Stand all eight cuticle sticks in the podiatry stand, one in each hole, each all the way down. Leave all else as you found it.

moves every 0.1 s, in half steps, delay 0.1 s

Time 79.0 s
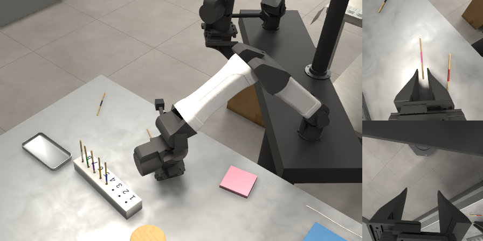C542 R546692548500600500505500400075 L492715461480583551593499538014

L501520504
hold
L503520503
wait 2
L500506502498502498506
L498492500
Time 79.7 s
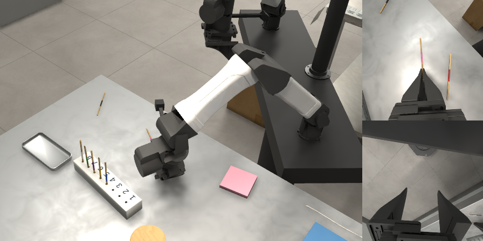C542 R546692548500600500505500400075 L491715461479583552593500538003

L497474497493506504500
L494458493484514512500
L484444483471526527500
L475434469458538542500
L469430454446548551500
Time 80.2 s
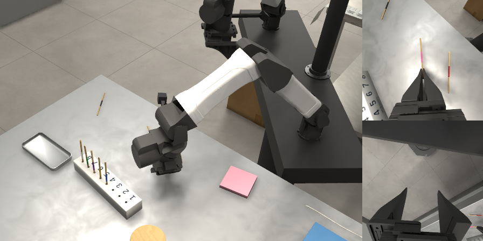C542 R546692548500600500505500400075 L489707459475587543596515524003

L467430444438554553500
L465428436432556552500
L464422432427556549500
L465410428422554546500
L464400424420552545500
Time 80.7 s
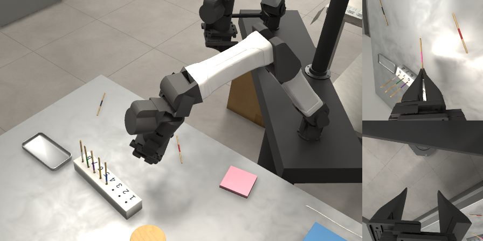C542 R546692548500600500505500400075 L482693445454588513582548469003

L468390421417548541500
L469388419414544536500
L466408411410540530500
L459438409412536526500
L454480416419530522500
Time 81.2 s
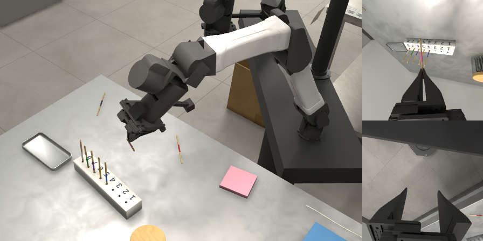C542 R546692548500600500505500400075 L474673425430568478550524417003

L458518430430522516500
L470542456451514509500
L481544480470508505500
L487534497487502505500
L491524506497500503500
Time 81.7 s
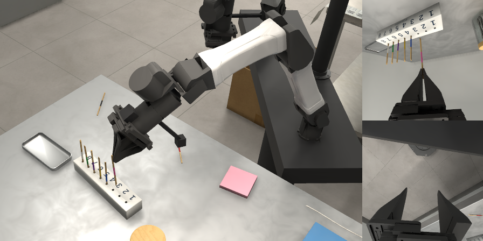C542 R546692548500600500505500400075 L469681418424556466542503409003

L496516509
L497508507
hold
hold
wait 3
L500508502
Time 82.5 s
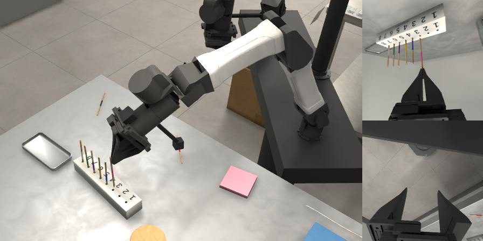C542 R546692548500600500505500400075 L468682419424556467542503409003

hold
L500512500
L498510500
L497512503
L498514500
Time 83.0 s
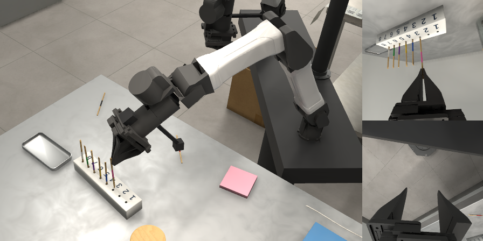C542 R546692548500600500505500400075 L468683419424556467542503409003

L498518500
L498518500
L498516500
hold
L500512502
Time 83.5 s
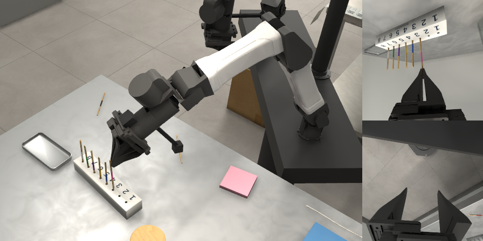C542 R546692548500600500505500400075 L468685419424555466542503409003

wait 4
L500514502
L502518502
L502524502
L501532504
L500536502
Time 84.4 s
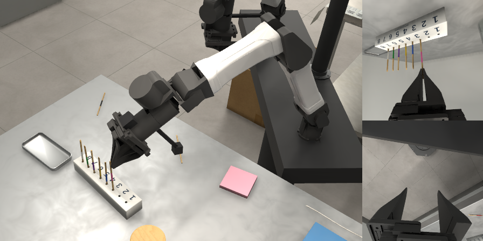C542 R546692548500600500505500400075 L468687419424555466542503409003

L500538502
L500536502
L502530500
L500524502
L501520504
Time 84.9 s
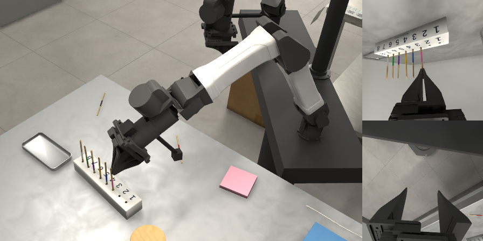C542 R546692548500600500505500400075 L468692418424555466542503409003

L502516502
hold
L504518501
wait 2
L505516503501500496513
hold
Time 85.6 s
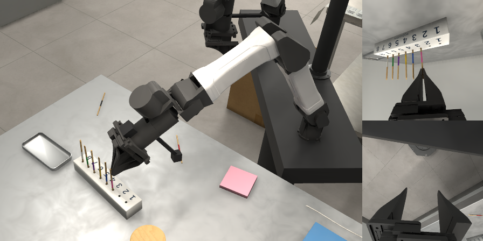C542 R546692548500600500505500400075 L467692418423555466542503409009

hold
hold
L507512505502500498500
L512502506
L523492511503498497500
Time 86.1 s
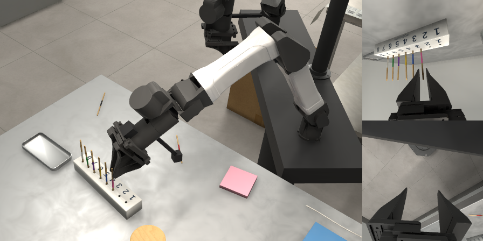C542 R546692548500600500505500400075 L468693418424555466542503409016

L537482520508498498500
L550494530521494493506
L556524539542488485500
L564554549562480474500
L575568561578470464500
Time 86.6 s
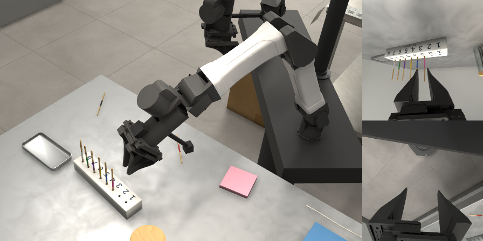C542 R546692548500600500505500400075 L479697425432569475549518414022

L577560569585462460500
L576550573586456456500
L576534575586450452500
L576518573581446451500
L571506568578444448500
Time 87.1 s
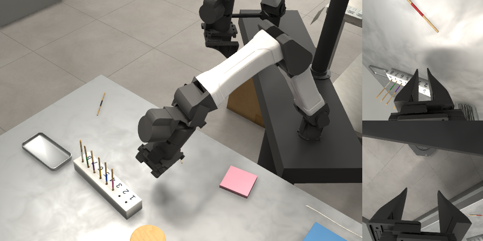C542 R546692548500600500505500400075 L495707441462592510581539456022

L565500563574442445500
L555500555569442443500
L548506551563444443500
L535510539551452452500
L523512528535466463500
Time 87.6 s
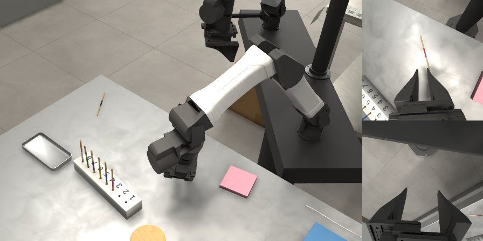C542 R546692548500600500505500400075 L508708453488588546599509508022

L511508514520480479500
L506504507512490489500
hold
hold
hold
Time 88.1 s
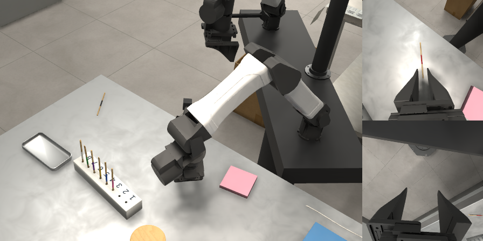C542 R546692548500600500505500400075 L509709455492585552599499517022

hold
L500508500
L502516502
L502524500
L502532500
L502532500
L502530500500498498500
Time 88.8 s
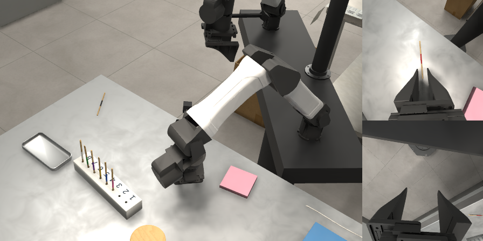C542 R546692548500600500505500400075 L509713454492585553599498517022

L500522500
L500520498
L501518496
L502520498
L502522500
L500522500502500498478
hold
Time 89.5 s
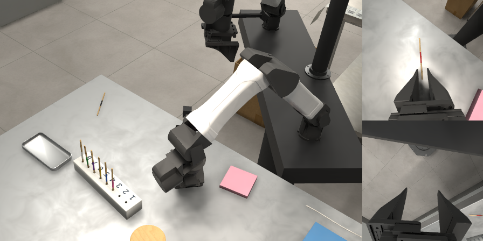C542 R546692548500600500505500400075 L509715455492585553598499517018

L503524497500500498500
L503524497
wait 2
L502510498498502498506
L499496496496502501500
L496474491491508506500
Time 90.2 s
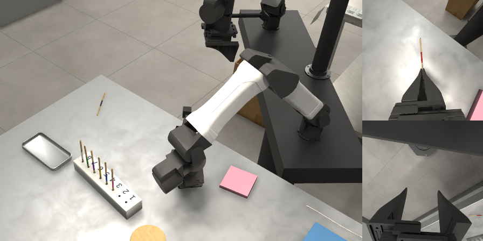C542 R546692548500600500505500400075 L509715455491584553598499518003

L489450486483516514500
L471424472468530532500
L455410457453540547500
L446416440441550556500
L441430431433554558500
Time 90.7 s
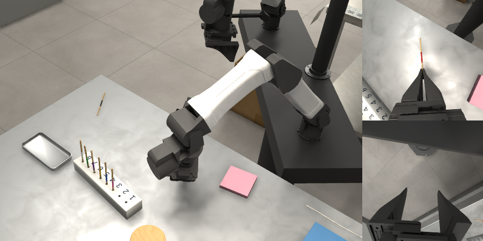C542 R546692548500600500505500400075 L503702448480592534597524493003

L436444424426554555500
L429446420422552554500
L421436415417550551500
L419422412413548550500
L421414411410544547500
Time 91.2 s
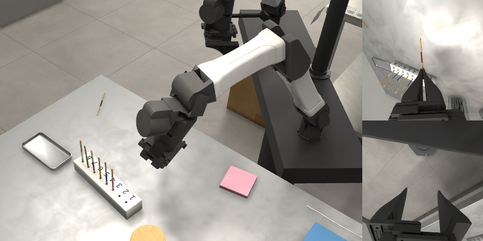C542 R546692548500600500505500400075 L489692433453588499573538444003

L427414414409538543500
L437432422412530538500
L448456434421522532500
L464484457442514523500
L478506476464508514500
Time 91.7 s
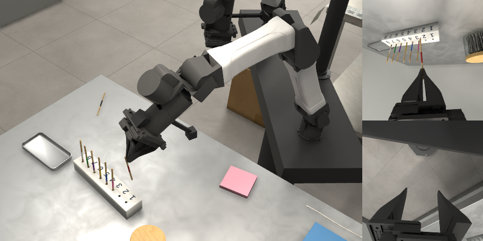C542 R546692548500600500505500400075 L475679416427559466548509412003

L487520495
L491524504495500503500
L494516508
L495512505500500500500
hold
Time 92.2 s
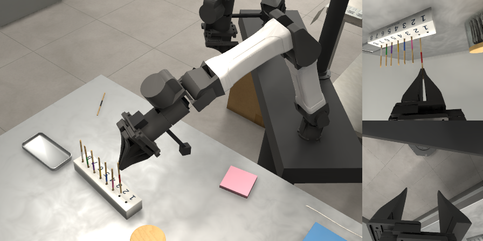C542 R546692548500600500505500400075 L472682415423552462545502411003

hold
hold
L498510502
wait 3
L500510500
hold
L498514502
L500518500
L500520498
L498520500
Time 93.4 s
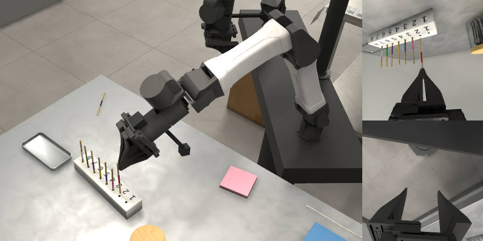C542 R546692548500600500505500400075 L473684414424552462546502411003

L498518500500500500500
L500516500
L500514500
L500514502
hold
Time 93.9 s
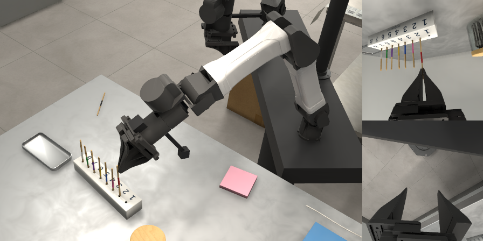C542 R546692548500600500505500400075 L472685414423551462545502411003

hold
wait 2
L502514502
L504520499
L504524499
L502530502
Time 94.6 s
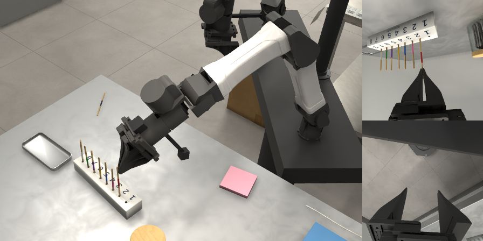C542 R546692548500600500505500400075 L472687414423551462546502411003

L503534497
L502538500
L502536502
L502532502
L504526499
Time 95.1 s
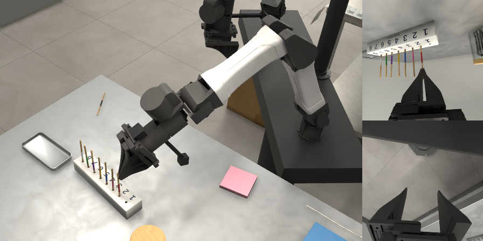C542 R546692548500600500505500400075 L472692414423551462546502411003

L502522502
L502518502
hold
hold
L505516503502500498513
hold
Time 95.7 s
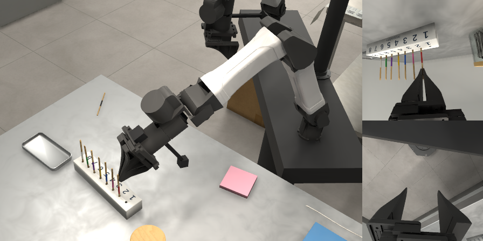C542 R546692548500600500505500400075 L472692414423550461546502411009

hold
L502512500
L504506501
L509496504
L518486514
L527474531502502500500
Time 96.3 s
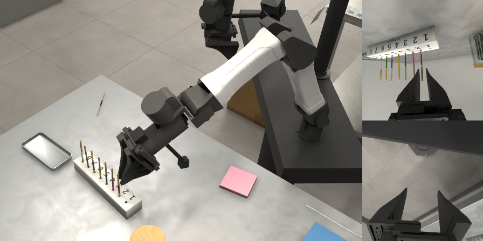C542 R546692548500600500505500400075 L473693415423551462546502411016

L524464554509504502484
L509458586517506502500
L481470615525508501500
L452496632532510497500
L428514637534510494500
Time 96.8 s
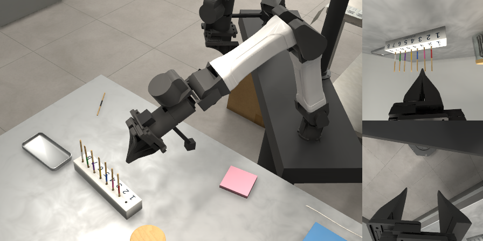C542 R546692548500600500505500400075 L474688430422555470542512410000

L407520634534510494500
L404528638533508493500
L410536645533508491500
L421544657532508489500
L428552664530508487500
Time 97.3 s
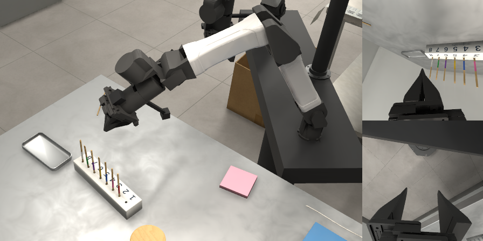C542 R546692548500600500505500400075 L454693463424564492537534414000

L439556667528506486500
L451558667527506484500
L465558662525504484500
L477558653523504485500
L488550630519504485500
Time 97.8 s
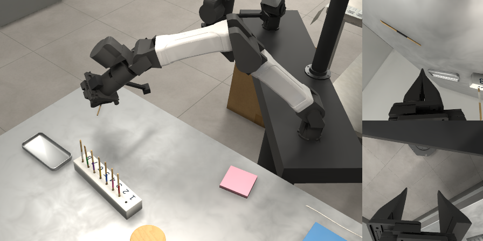C542 R546692548500600500505500400075 L443703494430571507538545419000

L497538595514502489500
L501524559
L503514530
hold
hold
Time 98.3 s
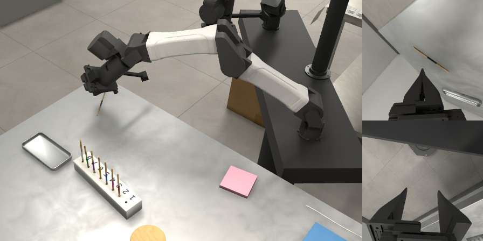C542 R546692548500600500505500400075 L442709510434574513539549422000

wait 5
L500512490500498498500
L498518482500496498500
L498528480498496498500
L500538480498496498500
L503540485499496496500
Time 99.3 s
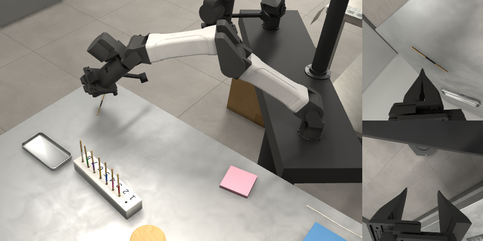C542 R546692548500600500505500400075 L442711507433573511540549423000

L504538489
L501526494500498498500
hold
L501504496500498502500
L505500495
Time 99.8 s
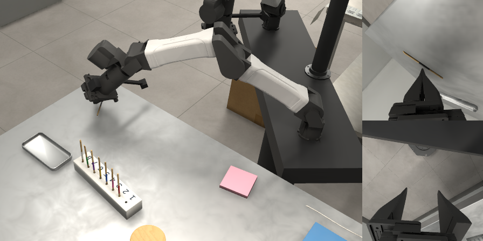C542 R546692548500600500505500400075 L442714507433574511541549423000

L511502495
L515500495
L519500494
L524498497500500498500
L526498496
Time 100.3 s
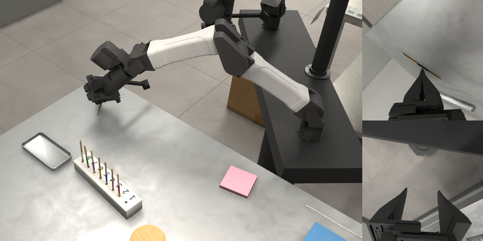C542 R546692548500600500505500400075 L445715506433573511541549423000

L529500500
L530500495
L532500497
L534500498
L535500500
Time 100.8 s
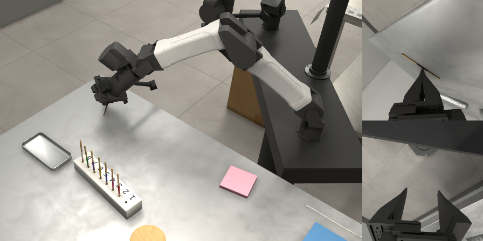C542 R546692548500600500505500400075 L451715506433573511541549423000

L533500501500502500500
L533500501
L533500501
L535500500
L533500501
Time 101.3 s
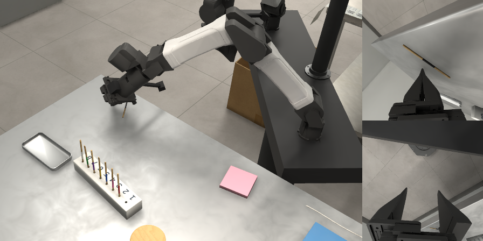C542 R546692548500600500505500400075 L457715506433573511541549423000

L533500501
L533500501
L535500500
L535500500
L533500501
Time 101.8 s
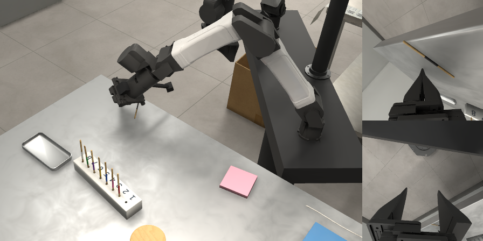C542 R546692548500600500505500400075 L463715505433573511541549423000

L531500501
L529500502
L527498502
L523498501
L521498501
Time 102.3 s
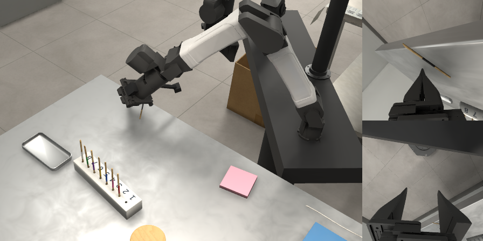C542 R546692548500600500505500400075 L469715505433573511541549423000

L519498504
L519498504
L519498502
L516498500
L516498500
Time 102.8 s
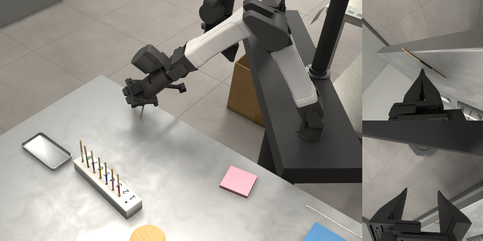C542 R546692548500600500505500400075 L472715505433574511541549423000

hold
L509498502
hold
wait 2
L500492502
L498484502
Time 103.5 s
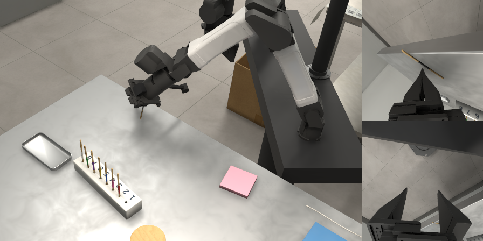C542 R546692548500600500505500400075 L473715504433574511541549423000

L496472501502500500500
L493462495503498497519
L491466496513494485500
L492478494524486470500
L497486486535476453500
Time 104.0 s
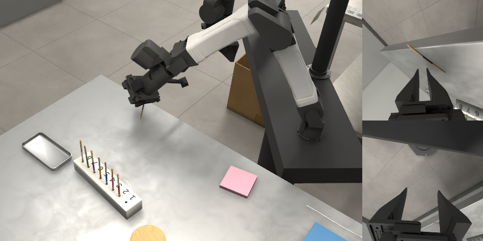C542 R546692548500600500505500400075 L473710504439578514548550428019

L505494485544468441500
L514496482549462434500
L521498483552458429500
L525502482550456429500
L525504482548454430500
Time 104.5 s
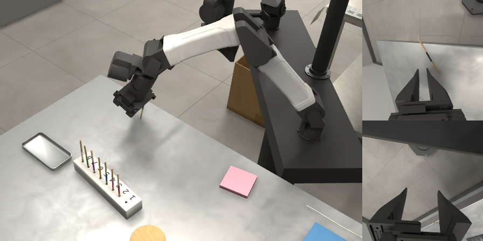C542 R546692548500600500505500400075 L476709500478591535588534466019

L522504481545454435500
L518502480540456440500
L513500483531464454500
L508500490520476469500
L503500495511486483500
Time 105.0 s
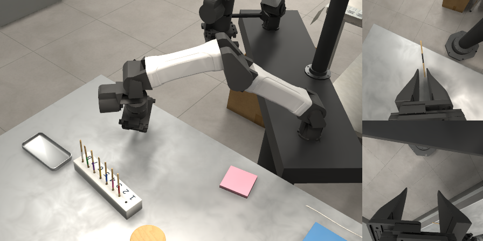C542 R546692548500600500505500400075 L479709497498585552600505495019

hold
hold
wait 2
L500508500
L501514504
L501526506502500498500
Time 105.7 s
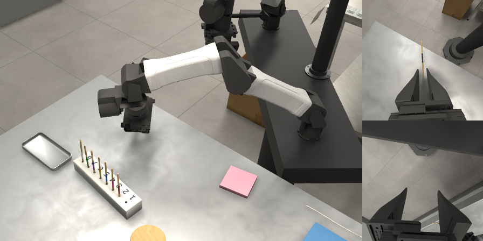C542 R546692548500600500505500400075 L479709497499585553600503497019

L502532508
L500528508
L500526508
L501522506
L501520506
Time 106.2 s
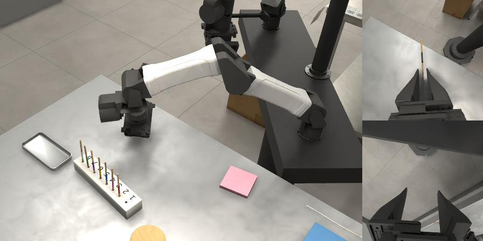C542 R546692548500600500505500400075 L479714498499585553600503497019

L501518506
L501518504
hold
L501520506502500498481
hold
L501520504
hold
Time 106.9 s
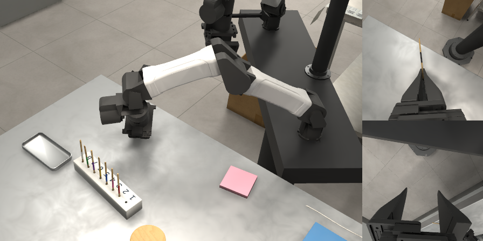C542 R546692548500600500505500400075 L479715498499584554600502498003

hold
hold
hold
L498506502498500500506
L496492501498500502500
L498468490497502505500
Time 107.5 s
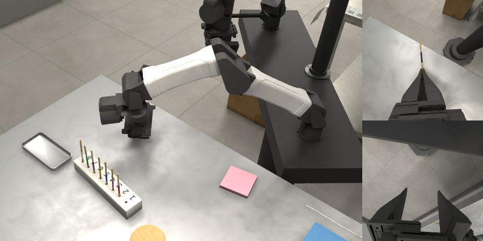C542 R546692548500600500505500400075 L479715498499584554600503498003

L500440480494504510500
L508402470488510521500
L519376455484512530500
L530360440482516537500
L542364431478518540500
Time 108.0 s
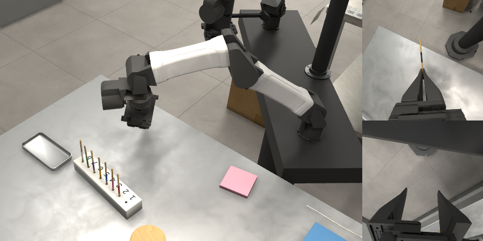C542 R546692548500600500505500400075 L482696491490587548598517490003

L540392423471524543500
L530426415461528548500
L500468398450532552500
L475498379441532556500
L458514360431532559500
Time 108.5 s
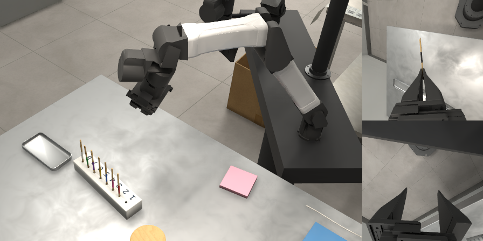C542 R546692548500600500505500400075 L484682471464590526581544461003

L456514348424530556500
L457502337419528549500
L462486330415524544500
L476472329414518538500
L489464332415512531500
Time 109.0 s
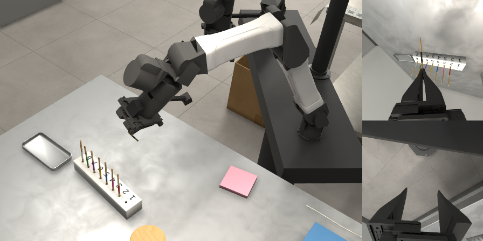C542 R546692548500600500505500400075 L475682433433572482553529420003

L501464350421506522500
L506472372432502515500
L510492410453500509500
L512512442473500506500
L509524469488500503500
